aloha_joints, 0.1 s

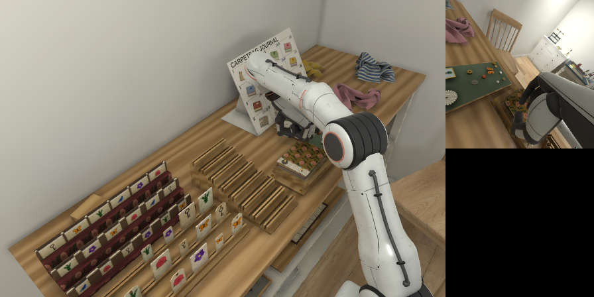R joints 26 33 67 -74 127 82, 530 -357 896, 2 -1 -100, -89 -45 -2, 9, tips 24 45 155, 25 89 157, 9 61 105, -14 57 93, -30 55 83. Torso joints 326. Base. Camera 92 474 1634, 52 -56 -65, -75 -66 -3
[0.449, 0.572, 1.172, -1.291, 2.214, 1.434, 0.07, 0.024, 0.045, 0.155, 0.025, 0.089, 0.157, 0.009, 0.061, 0.105, -0.014, 0.057, 0.093, -0.030, 0.055, 0.083, 0.326, 0.000, 0.000, 0.000]

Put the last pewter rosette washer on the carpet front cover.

[0.498, 0.621, 1.128, -1.251, 2.007, 1.363, 0.06, 0.024, 0.044, 0.155, 0.025, 0.088, 0.157, 0.009, 0.061, 0.105, -0.014, 0.057, 0.093, -0.030, 0.056, 0.084, 0.326, 0.000, 0.000, 0.000]
